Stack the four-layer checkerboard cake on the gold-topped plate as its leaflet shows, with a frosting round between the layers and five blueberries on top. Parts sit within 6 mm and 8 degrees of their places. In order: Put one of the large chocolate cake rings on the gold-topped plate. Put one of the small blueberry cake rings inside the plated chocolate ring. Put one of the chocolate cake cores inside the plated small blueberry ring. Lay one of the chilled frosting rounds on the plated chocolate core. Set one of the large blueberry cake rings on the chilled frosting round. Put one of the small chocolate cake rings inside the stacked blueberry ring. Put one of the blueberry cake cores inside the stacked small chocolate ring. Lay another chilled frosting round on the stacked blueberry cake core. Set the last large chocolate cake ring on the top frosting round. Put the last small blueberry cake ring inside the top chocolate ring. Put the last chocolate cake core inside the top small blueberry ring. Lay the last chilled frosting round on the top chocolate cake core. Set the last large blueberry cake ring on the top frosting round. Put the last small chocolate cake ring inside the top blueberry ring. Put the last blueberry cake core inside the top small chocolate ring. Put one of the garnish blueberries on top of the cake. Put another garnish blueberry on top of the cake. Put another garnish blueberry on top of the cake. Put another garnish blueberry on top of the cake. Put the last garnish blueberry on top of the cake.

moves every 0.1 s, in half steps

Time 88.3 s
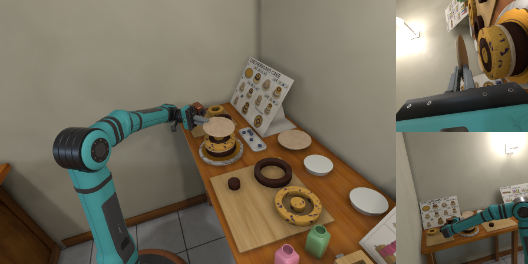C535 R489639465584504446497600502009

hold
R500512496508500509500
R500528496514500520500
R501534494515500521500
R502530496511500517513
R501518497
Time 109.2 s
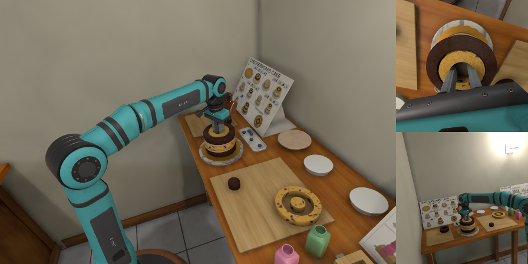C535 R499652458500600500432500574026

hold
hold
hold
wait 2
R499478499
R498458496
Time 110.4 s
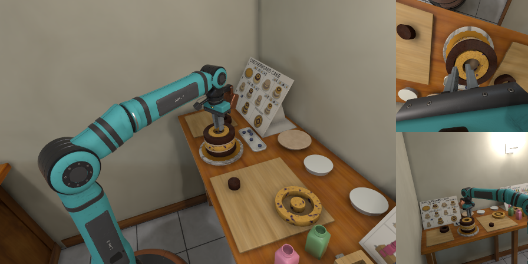C535 R500640449500600500432500574028

R513510388
R514526380500500500500
R514536380
R515544383
R513550385
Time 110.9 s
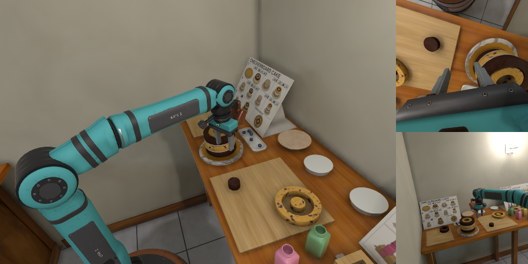C535 R504647424500600500432499574056

R513556388
R512560392
R511562405
R509558419
R507548442
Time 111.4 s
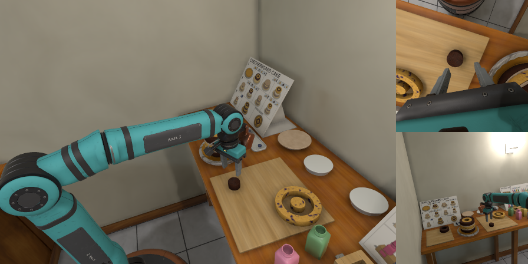C535 R507660403499600500432499574056

R504534460
R499518480
hold
R499500499
hold
hold
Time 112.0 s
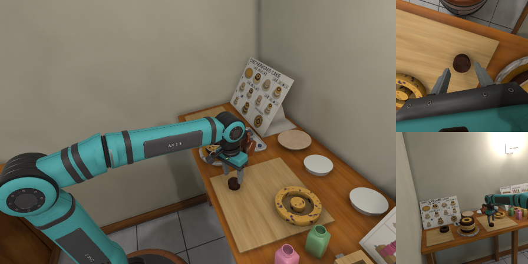C535 R507663400500600500432500574056

R499498499
R499500499
R499512499
R499524499
R499532499
R499528499
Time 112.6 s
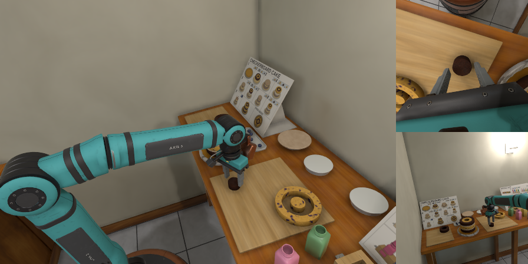C535 R507668400500600500432500574056

R497518500501500499500
hold
hold
R499498499
R499498499500500500487
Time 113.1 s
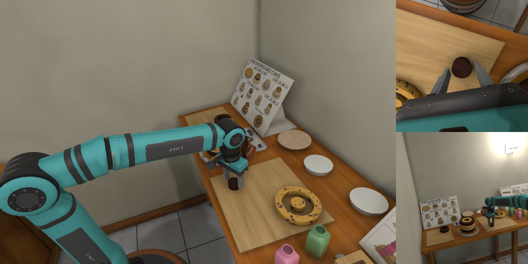C535 R507669400500600500432500574056

hold
hold
hold
hold
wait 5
R497476500
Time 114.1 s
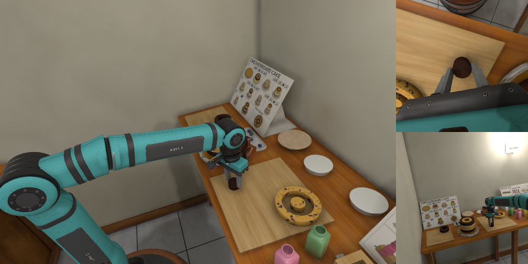C535 R507669400500600500432500574044

R497450503
R496424510
R495414520
R495428523
R496456516
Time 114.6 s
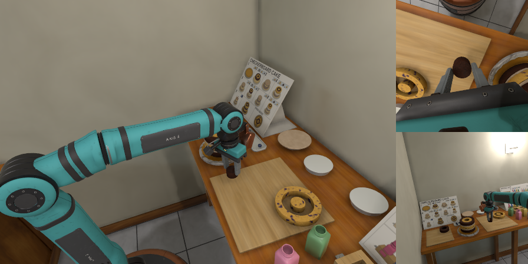C535 R507655403500600500432500574044

hold
R497496500
hold
R496488507
R497474519
R494454546
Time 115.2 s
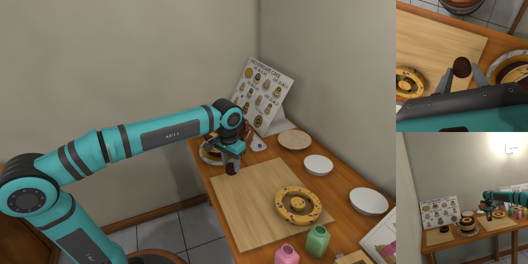C535 R506653405500600500432500574044

R490440570
R486436593
R483440604
R482450611
R481458615
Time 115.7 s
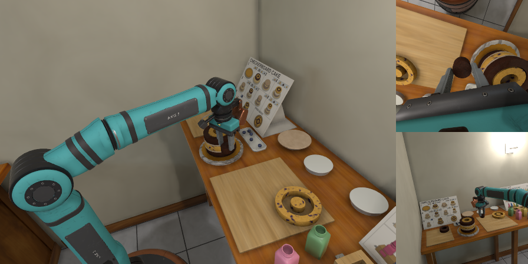C535 R504641423500600500432500574044

R481468621
R481476627
R483490623
R482502614
R486512590
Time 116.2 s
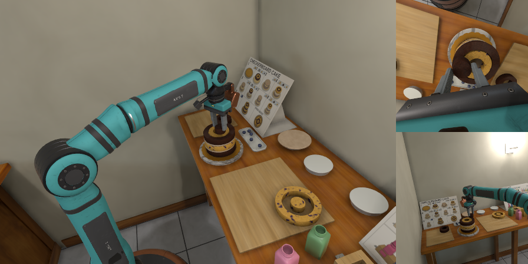C535 R501636447500600500432501574044

R490516564
R494512536
hold
hold
hold
